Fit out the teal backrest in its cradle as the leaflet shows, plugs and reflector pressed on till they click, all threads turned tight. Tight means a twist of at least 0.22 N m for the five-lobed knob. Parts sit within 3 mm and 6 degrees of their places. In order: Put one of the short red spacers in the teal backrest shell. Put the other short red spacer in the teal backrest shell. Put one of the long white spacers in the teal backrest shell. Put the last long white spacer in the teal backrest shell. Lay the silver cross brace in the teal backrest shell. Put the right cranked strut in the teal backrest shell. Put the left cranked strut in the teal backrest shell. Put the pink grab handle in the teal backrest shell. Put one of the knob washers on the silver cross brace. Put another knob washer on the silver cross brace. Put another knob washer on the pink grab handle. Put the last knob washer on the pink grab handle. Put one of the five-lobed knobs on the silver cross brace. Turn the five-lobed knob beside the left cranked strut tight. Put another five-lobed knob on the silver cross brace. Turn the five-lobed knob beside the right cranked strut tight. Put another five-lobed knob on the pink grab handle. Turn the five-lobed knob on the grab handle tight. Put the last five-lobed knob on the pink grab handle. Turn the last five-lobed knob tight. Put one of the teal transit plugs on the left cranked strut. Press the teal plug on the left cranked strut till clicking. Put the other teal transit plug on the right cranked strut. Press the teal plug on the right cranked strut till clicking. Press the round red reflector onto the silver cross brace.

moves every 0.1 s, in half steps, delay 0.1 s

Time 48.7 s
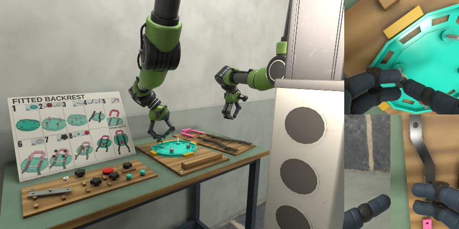C511 R580560527504600504426505433024t500479629i512520631m488520631e597499433 L490574486511599499599489492001t500510629i512491632m488493631e492486412

L501510496
L501512496
L499512498t500497498m500500499
L499512498
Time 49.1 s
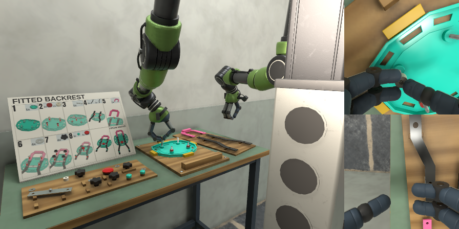C511 R580560527504600504426505433024t500479629i512520631m488520631e597499433 L490576485511599499599489492001t500510629i512491632m488493631e492486413

L499510498
L499510498
L499510498
L501510498
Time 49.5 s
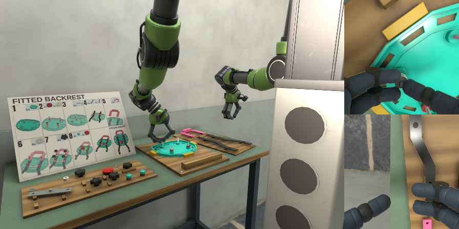C511 R580560527504600504426505433024t500479629i512520631m488520631e597499433 L490578486511599499599489492001t500510629i512491632m488492630e491485415

L501512496
L501512496
L501514496
hold
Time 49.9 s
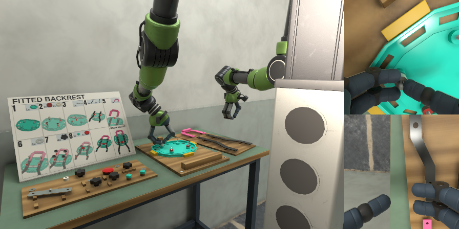C511 R580560527504600504426505433024t500479629i512520631m488520631e597499433 L490581485511599499599489492001t500510629i512490632m488492630e491484416

hold
hold
hold
L499498498t500498499i500502498
Lt500499500i500501500
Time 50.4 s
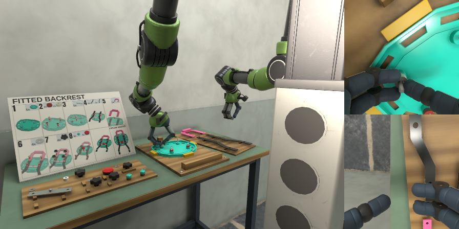C511 R580560527504600504426505433024t500479629i512520631m488520631e597499433 L490581485511599499599489492001t500510629i512490631m488492630e491483416

Lt500501500i500499500m500499500
Lt500503500i500498500m500497500
Lt500504500i500496500m500496500
Lt500505500i500495500m500495500
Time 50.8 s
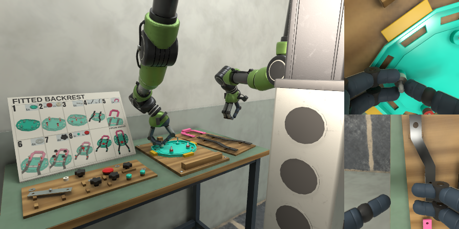C511 R580560527504600504426505433024t500479629i512520631m488520631e597499433 L490581485511599499599489492006t500512629i512488631m488490630e491483417

Lt500505500i500494499m500494500
L501498498i500496499
hold
Lt500501501
L499492498m500499500
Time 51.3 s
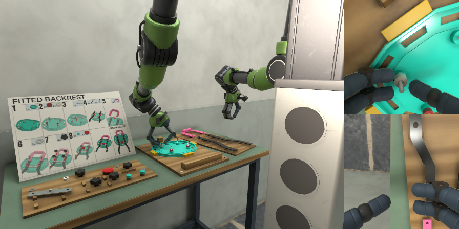C511 R580560527504600504426505433024t500479629i512520631m488520631e597499433 L490581485511599499599489492016t500517629i512483631m488484630e491483417

L493464492
L481436478
L447434447500498500500
L412454413501498502500
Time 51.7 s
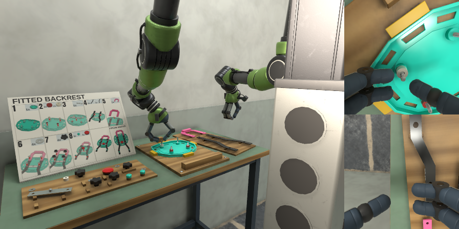C511 R580560528504600503426505433024t500479629i512520631m488520631e597499433 L487573483511599499599489492017t500518630i512483631m488484630e492488409

L384478388501496502500
L373492379501496502500
L370498377499496502500
L371500379499494504500
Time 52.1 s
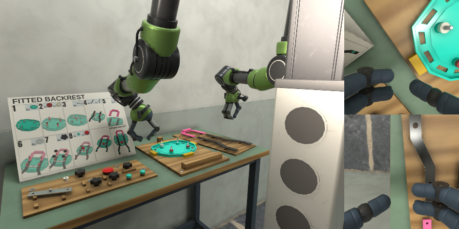C511 R580560527504600504426505433024t500479629i512520631m488520631e597499433 L467570464510599500599490494017t500518630i512483631m488483630e489493395

L373500379501490512500
L374500376506484519500
L376500376507482525500
L376500376508484527500
